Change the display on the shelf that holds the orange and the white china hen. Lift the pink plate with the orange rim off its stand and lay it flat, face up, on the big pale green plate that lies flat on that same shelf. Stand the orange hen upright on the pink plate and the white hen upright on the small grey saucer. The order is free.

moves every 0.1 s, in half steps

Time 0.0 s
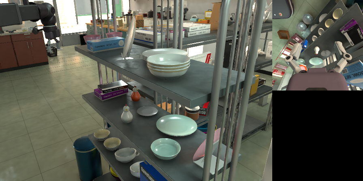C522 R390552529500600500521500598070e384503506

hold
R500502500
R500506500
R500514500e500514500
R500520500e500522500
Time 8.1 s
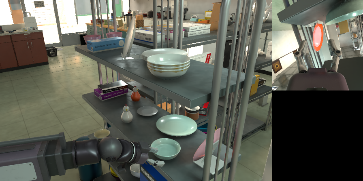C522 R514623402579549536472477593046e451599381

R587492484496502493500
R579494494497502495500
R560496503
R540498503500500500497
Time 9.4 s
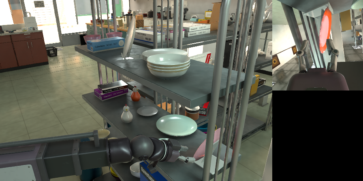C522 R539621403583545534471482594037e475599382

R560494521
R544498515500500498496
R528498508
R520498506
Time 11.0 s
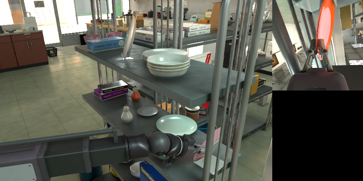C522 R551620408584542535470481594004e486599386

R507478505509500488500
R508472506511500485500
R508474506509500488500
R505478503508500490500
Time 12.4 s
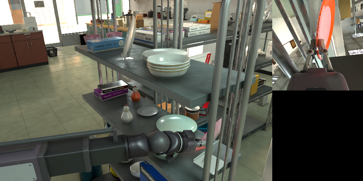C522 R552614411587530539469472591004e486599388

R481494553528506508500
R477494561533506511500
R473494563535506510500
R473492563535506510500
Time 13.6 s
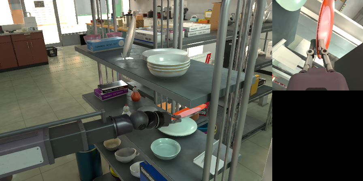C522 R537613451584528546501414551004e473599418

R486524563523506530500
R485528561519508530500
R485528561517508531500
R485526559517510531500
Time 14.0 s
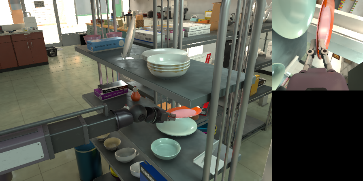C522 R534619464579540546524411538004e473599430

R484524555517510529500
R482520549514510527500
R487514534510508518500
R492506518506504509500
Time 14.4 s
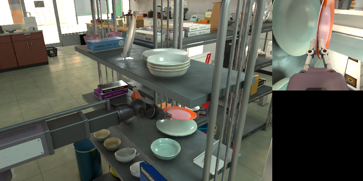C522 R530624474574551545543414527004e474599439

R495502507
hold
hold
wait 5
R500502498
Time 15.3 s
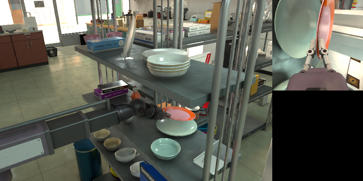C522 R530625475573551545544414526004e473599440

R500516500e500516500
R500532500e500534500
R500544500e500542500
R500544500e500544500
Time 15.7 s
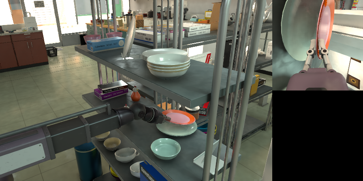C522 R530631475573552545545414526004e473606440

R500534500e500536500
R500516500
R500502498
hold
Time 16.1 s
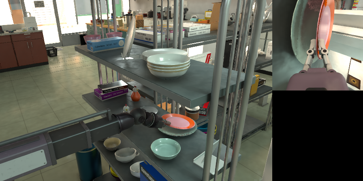C522 R530636475573551545544414526004e473610440

hold
hold
R500498500500500500519
hold
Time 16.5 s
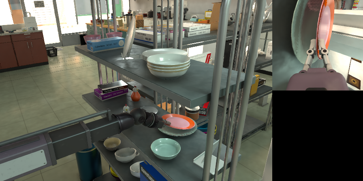C522 R530636475573552545545414526007e474611440

hold
hold
hold
hold
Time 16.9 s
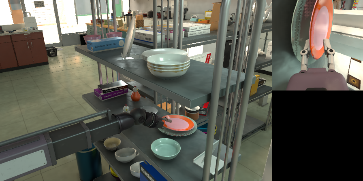C522 R530636475573551545544414526025e473611440

R498498498
R490494494502500498500
R481490488503500495500
R474486483505500495500
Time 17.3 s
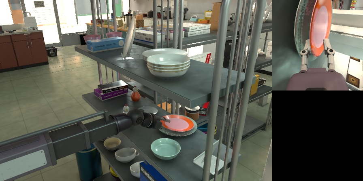C522 R527634473574549546542413524025e471611438

R469484482507500494500
R463484484509502494500
R455484490516504496500
R445480500530504504500
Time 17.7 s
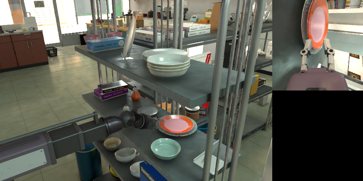C522 R519631471576542549540410515025e462610434

R435480511541506511500
R424480519549508518500
R419482524553506525507
R422486528552506529500
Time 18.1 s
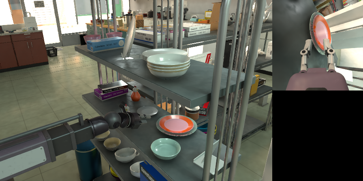C522 R502627475573534559554418481027e448610432

R429488531550506532514
R431490532549504534500
R433494532548502538508
R435494531546502541500
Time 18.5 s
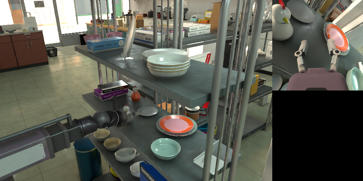C522 R488625482567530568571447454046e437610433

R435494531544502541511
R435494529542502542500
R436494525538502541511
R445494519532502534500
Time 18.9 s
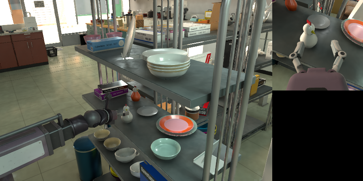C522 R474624488560528575580486442061e428610434

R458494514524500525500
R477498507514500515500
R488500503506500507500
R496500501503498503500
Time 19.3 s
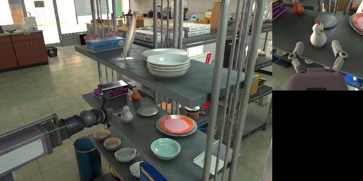C522 R469623489557527577580500441062e423610434

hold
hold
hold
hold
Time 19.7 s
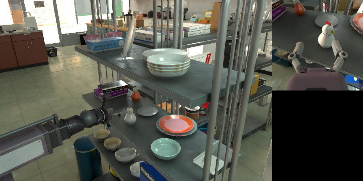C522 R469623489557527578581500441062e424610434

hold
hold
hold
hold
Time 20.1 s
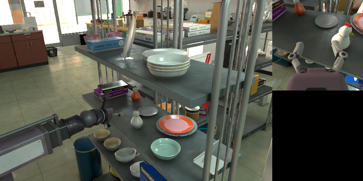C522 R469623489557527578581500441062e424610434

hold
hold
R515502495500498500500
R531502485498494500500
R553506470498486500500
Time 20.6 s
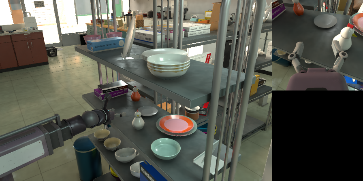C522 R472623488555527579582500443062e427610432

R564506457496482501500
R570506449497480503500
R569506451497482503500
R559512478495486503500
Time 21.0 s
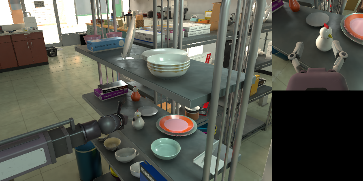C522 R486625478543530585589500455062e445610423

R544516513491492504500
R531518538489498505500
R525518546489500505500
R518514541493500504500
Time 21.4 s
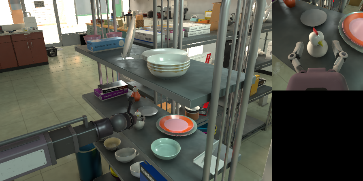C522 R494628483539537584591500458062e454610429

R513510528495500503500
R505506515
hold
hold
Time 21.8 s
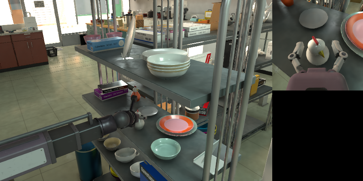C522 R496630487538540583591500458062e457610433

R500500498500500498460
R500500498500500498460
R500500500500500500460
R500500500500500500460
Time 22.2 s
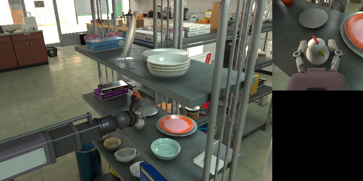C522 R496630487539540583591500458042e456610433

R500500500500500500460
R500500500500500500465
hold
R502494502506500499500
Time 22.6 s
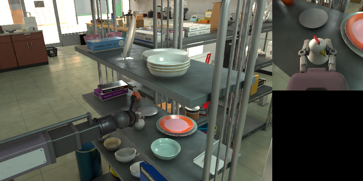C522 R496629487539540583591500458032e456610433

R502484502509500496500
R500476500513500495500
R500470500517500492500
R500472500515500493500
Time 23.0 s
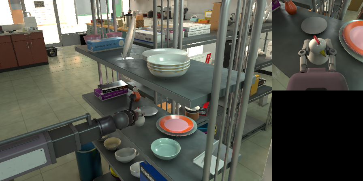C522 R496624487540529587591500458031e456610432

R500478500513500495500
R500486498
hold
hold
hold
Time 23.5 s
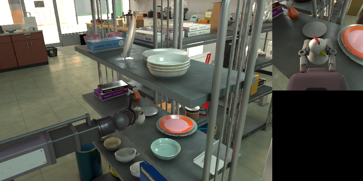C522 R496622487541525588591500458031e455610431

R504498509500500500500
R509498521502500500500
R515494538503498497500
R520490553505496497500
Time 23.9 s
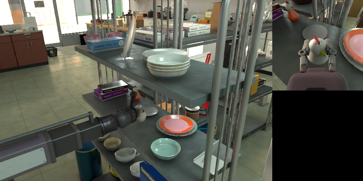C522 R498621493540523589591500459031e457610435

R524488562507494496500
R526488568508494498500
R526496578502494500500
R529508590496496501500
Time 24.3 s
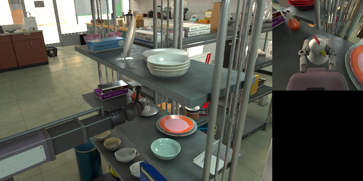C522 R504620509536520591593500463031e465610447

R530518594490496502500
R525522584487496505500
R516520554489498505500
R507514523493500504500
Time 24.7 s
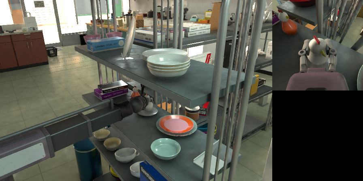C522 R509624524534529590594500465031e473610464

R501508504
R500504500498500500500
hold
R500498500
hold
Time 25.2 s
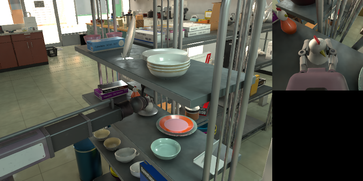C522 R509625524534530589594500465031e473611465

R500504502496500501500
R501508504493500504500
R501510504493500504500
R501510504492498502500
